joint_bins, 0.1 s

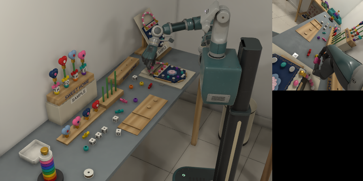R joints 62 99 -71 111 124 -62 -67, 371 -355 91, 0 0 -100, 37 93 0, 11, tips 17 29 106, 18 65 108, 6 45 62, -10 43 56, -22 42 51. Torso joints 623. Base. Camera 274 1409 1155, 9 -82 -57, -99 -11 0

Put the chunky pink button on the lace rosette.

127 142 123 131 136 128 116 0 128 128 128 128 128 128 128 128 128 128 128 128 128 128 128 128 128 128 128
